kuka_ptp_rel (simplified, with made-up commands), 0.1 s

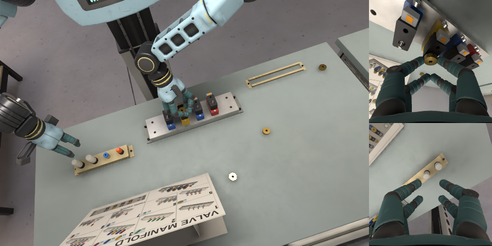R joints 45 69 -55 116 -107 89 -10, 413 -300 170, 0 0 -100, -61 -79 0, 33, tips 18 -24 131, 19 25 131, -19 25 131, -19 -24 131. L joints 95 17 -125 117 -121 77 -130, 399 87 121, 38 22 -90, -51 86 0, 20, tips 19 19 131, 19 -18 131, -19 -7 127, -19 7 127. Torso joints 849. Base. Camera 765 67 763, -45 1 -89, 29 95 -14

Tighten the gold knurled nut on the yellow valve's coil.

L: PTP_REL {A1 -1.62, A2 -1.06, A3 2.05, A4 -3.16, A5 3.83, A6 3.34, A7 6.63}
L: GRIP(22.7)
L: SET_thumb({thumb_x 0.1, thumb_y 2.7, thumb_z 0.1})
L: SET_index({index_x 0.0, index_y -3.7, index_z 0.5})
L: SET_middle({middle_x 0.0, middle_y -2.1, middle_z 0.1})
L: SET_ring({ring_x 0.0, ring_y 2.1, ring_z 0.1})
